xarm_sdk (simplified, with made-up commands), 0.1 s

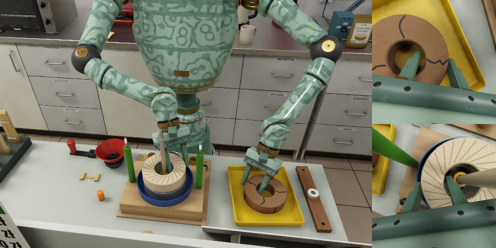R 473 31 120, 38 24 -89, 54 -84 0, 47. L 449 279 27, 38 -25 -89, -54 -84 1, 53. Base. Camera 1104 135 790, -78 -10 -62, -12 99 0
right.set_servo_cartesian([473.1, 31.3, 120.4, 179.9, -27.0, 32.9])
right.set_gripper_position(364)
left.set_servo_cartesian([449.4, 279.4, 26.6, 179.6, -27.2, -32.4])
left.set_gripper_position(407)
base.move(0.0, 0.0, 0.0)

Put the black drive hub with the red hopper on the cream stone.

right.set_servo_cartesian([470.5, 29.4, 124.0, 179.6, -27.0, 33.0])
right.set_gripper_position(449)
left.set_servo_cartesian([446.8, 281.4, 34.1, 179.8, -27.3, -32.5])
base.move(0.1, 0.0, 0.0)
